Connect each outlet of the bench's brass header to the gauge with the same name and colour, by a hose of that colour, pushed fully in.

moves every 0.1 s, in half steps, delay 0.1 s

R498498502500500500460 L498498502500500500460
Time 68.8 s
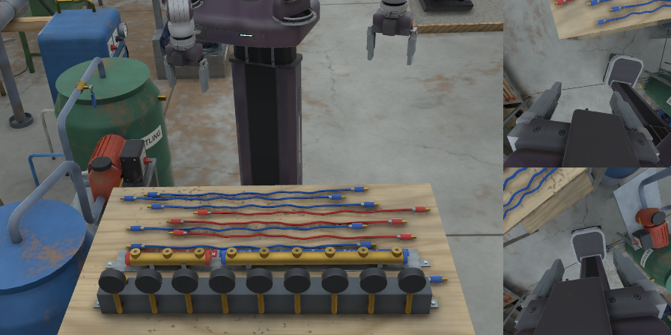C534 R447716668500600501408500540094e443597701 L585692645499600500408499540094e551587683

R494500500500498500460 L494500500500502498460
R488500497502494502465 L488502495500506498460
R476502492504488504500 L475506484500514494489
R463504488506480506500 L462512471501524490500
R451506481507476508500 L450516465501530488500
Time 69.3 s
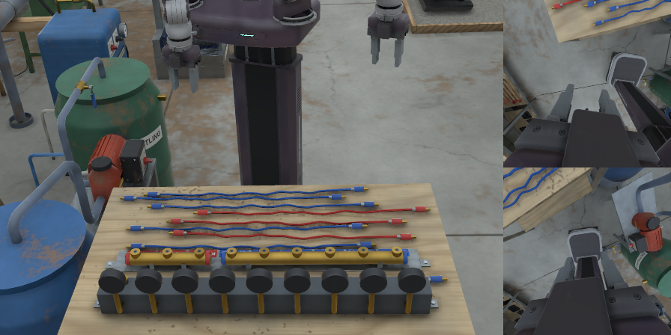C534 R443716666498600503406497533050e442598700 L581693642503600501412502547050e550587682

R445506478509474511500 L444518460501532488500
R443506476509472511500 L443520458501534488500
R443506476507470510500 L443520458501534486500
R445506478507470510500 L443520458501534486500
R445504478509470511500 L443520458501534488500
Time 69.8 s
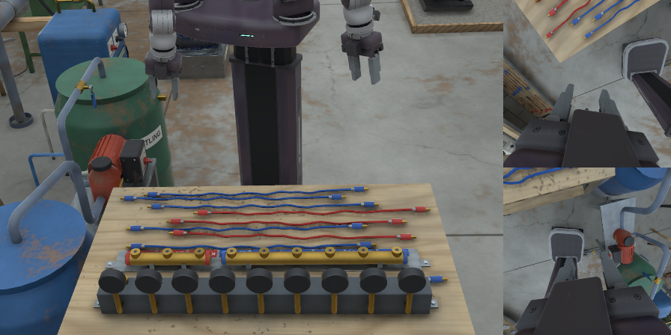C534 R428718660488599509401487507050e437603694 L566699630516599499432511572050e541588675

R443504476509472511500 L443518456499534488500
R443506476507472510500 L443518456499534488500
R443506476507470510500 L443520458501536486500
R443506476509470513500 L443518458501536486500
R443504476507470512500 L443518456501534488500
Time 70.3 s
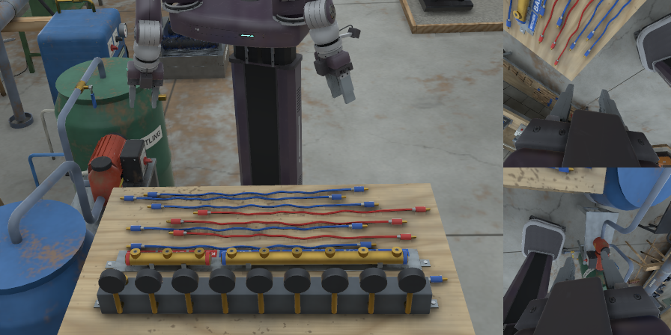C534 R413720653476596514405479478050e432609688 L550705618527596493462517591050e531593666

R445504476507470510500 L443518456501534488500
R446504474507472510500 L443518458501534488500
R443504476509472511500 L441518456499534486500
R444504474509470511500 L441518456499534486500
R446504474507470510500 L441518456501534488500
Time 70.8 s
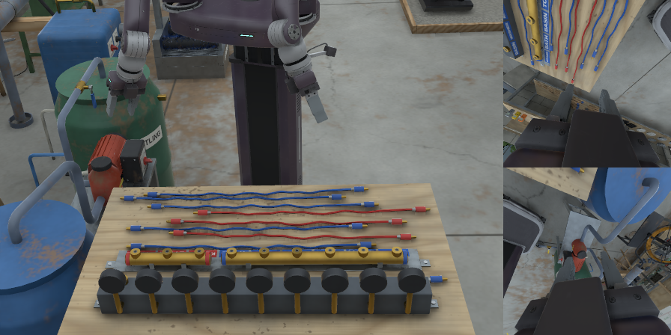C534 R397722646464592514417475451050e427615684 L534711606536592484495519598050e520601658

R446506474507470512500 L443518456501534488500
R446504474507470512500 L443518456501534486500
R446504474507470510500 L441518456501536486500
R446504474509470511500 L441518456501536488500
R446504474509470511500 L441518454501534488500
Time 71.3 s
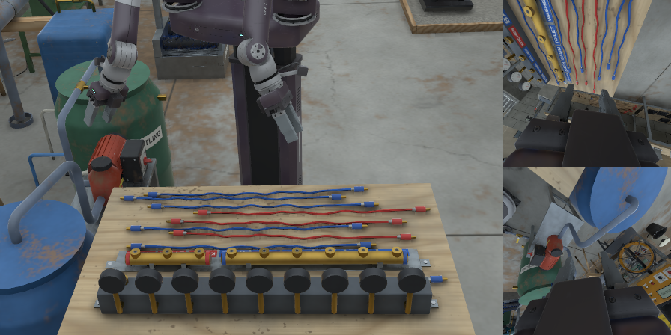C534 R382724639452587510436473428050e422622681 L517716594540587473530516594050e508610652

R446504472507470510500 L441518454499534486500
R446504472507470510500 L443518456499534486500
R448504473507470510500 L441518456501534488500
R448504473507470510500 L441518454501536488500
R448504473507470510500 L443518454501536488500
